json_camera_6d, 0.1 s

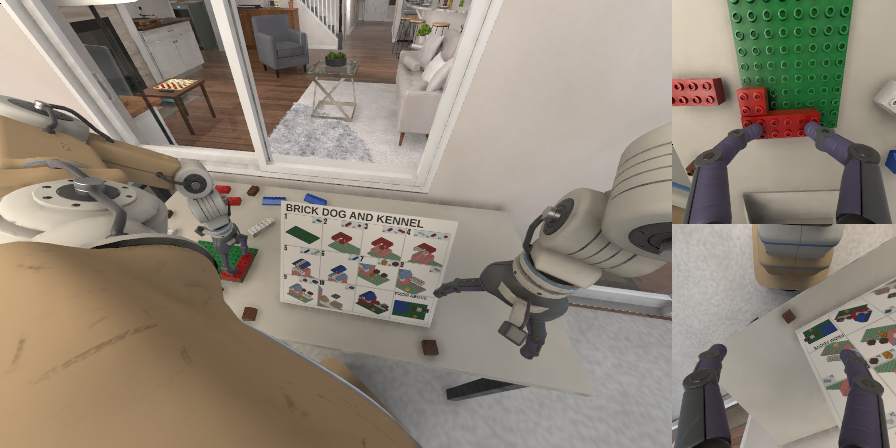R 248 164 385, 0 67 74, -74 -50 45, 126, tips 0 -74 146, 0 74 147. L -300 114 698, 0 67 74, 18 -73 66, 48, tips 0 32 145, 0 -33 146. Base. Head 42 48. Camera 640, 0 -67 -74
{"right": {"position": [0.248, 0.164, 0.385], "rotation": [-0.669, 0.553, -0.497, -0.744, -0.497, 0.447], "gripper": 0.126, "thumb": [0.000, -0.074, 0.146], "index": [0.000, 0.074, 0.147]}, "left": {"position": [-0.300, 0.114, 0.698], "rotation": [-0.984, -0.134, 0.117, 0.177, -0.732, 0.658], "gripper": 0.048, "thumb": [0.000, 0.032, 0.145], "index": [0.000, -0.033, 0.146]}, "base": [0.000, 0.000, 0.000], "head": [0.731, 0.839]}

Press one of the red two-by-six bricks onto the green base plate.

{"right": {"position": [0.249, 0.164, 0.385], "rotation": [-0.669, 0.553, -0.497, -0.744, -0.497, 0.447], "gripper": 0.126, "thumb": [0.000, -0.074, 0.146], "index": [0.000, 0.074, 0.147]}, "left": {"position": [-0.299, 0.130, 0.709], "rotation": [-0.984, -0.129, 0.119, 0.176, -0.715, 0.676], "gripper": 0.048, "thumb": [0.000, 0.033, 0.146], "index": [0.000, -0.033, 0.147]}, "base": [0.000, 0.000, 0.000], "head": [0.729, 0.839]}
